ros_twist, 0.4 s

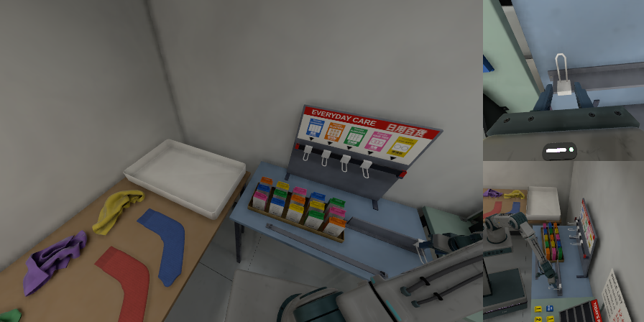R 413 -524 98, 33 -8 -94, 25 97 0, 42. Base. Camera 6 166 816, 72 14 -68, 20 -98 0

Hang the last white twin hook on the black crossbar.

twist: {linear: {x: -0.001, y: -0.001, z: -0.034}, angular: {x: 0.00, y: 0.00, z: 0.00}}
gripper: {position: 0.042}
cmd_vel: {linear: {x: 0.000, y: 0.000}, angular: {z: 0.000}}
